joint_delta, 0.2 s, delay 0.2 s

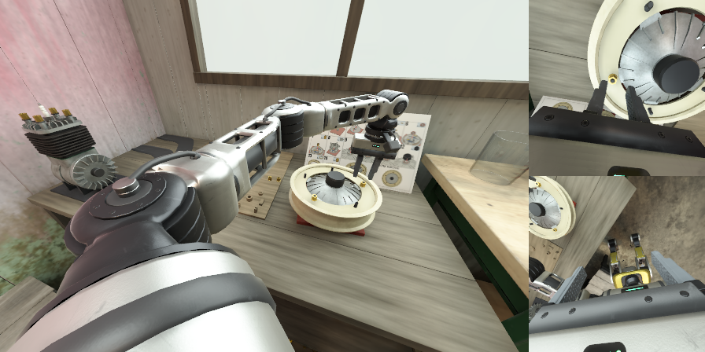R joints 163 -9 -133 53 -7 108 -135, 340 25 488, 0 0 -100, 0 -100 0, 110. L joints 92 35 -86 50 88 -94 -126, 589 319 139, 1 0 -100, -62 78 -1, 32. Torso joints 359. Base. Head 60 34. Camera 85 76 450, 42 71 -57, 86 -51 0

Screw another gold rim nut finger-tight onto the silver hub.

R500500500499500500500500 L531622522588496446621500 E499500
